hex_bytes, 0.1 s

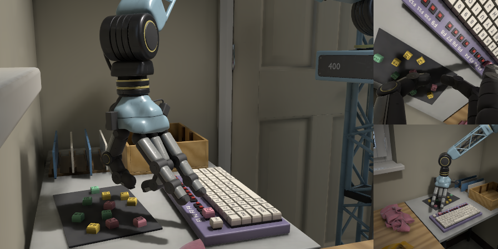R -92 250 694, 3 100 -2, 81 -4 -58, 20, tips 0 -23 158, 30 117 163, 0 20 160, -30 125 157. Base. Camera 306, 0 18 98, 100 0 0

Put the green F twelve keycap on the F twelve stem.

7F06DB7FF80E80D6BCDF1800800800800800800800800800800800800800800800
